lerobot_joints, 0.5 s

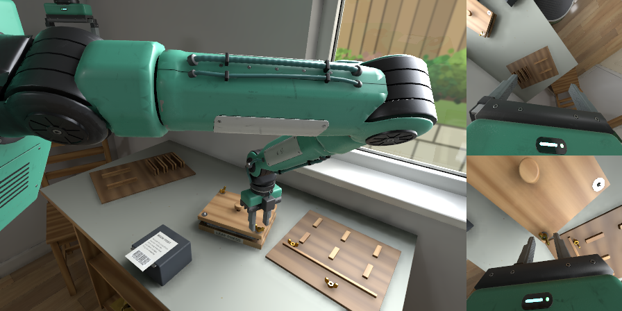R joints 35 89 -76 111 -108 53 -2, 356 -535 85, -1 0 -100, 49 -87 0, 39. L joints 113 16 -93 80 112 -97 65, 606 19 541, 0 0 -100, 0 100 0, 110. Torso joints 822. Base. Camera -252 -444 614, 90 -1 -45, -1 -100 1
{"right_j1.pos": 34.9, "right_j2.pos": 89.4, "right_j3.pos": -75.7, "right_j4.pos": 110.9, "right_j5.pos": -107.5, "right_j6.pos": 52.7, "right_j7.pos": -1.8, "right_grip.pos": 35, "left_j1.pos": 113.4, "left_j2.pos": 16.4, "left_j3.pos": -92.9, "left_j4.pos": 80.1, "left_j5.pos": 111.5, "left_j6.pos": -97.5, "left_j7.pos": 64.6, "left_grip.pos": 100, "t1.pos": 821.5, "forward.pos": 0.0, "left.pos": 0.0, "turn_left.pos": 0.0}

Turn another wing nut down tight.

{"right_j1.pos": 34.0, "right_j2.pos": 88.5, "right_j3.pos": -76.2, "right_j4.pos": 109.9, "right_j5.pos": -108.7, "right_j6.pos": 51.2, "right_j7.pos": -7.2, "right_grip.pos": 11, "left_j1.pos": 113.4, "left_j2.pos": 16.3, "left_j3.pos": -92.9, "left_j4.pos": 80.0, "left_j5.pos": 111.5, "left_j6.pos": -97.5, "left_j7.pos": 64.6, "left_grip.pos": 100, "t1.pos": 821.5, "forward.pos": 0.0, "left.pos": 0.0, "turn_left.pos": 0.0}
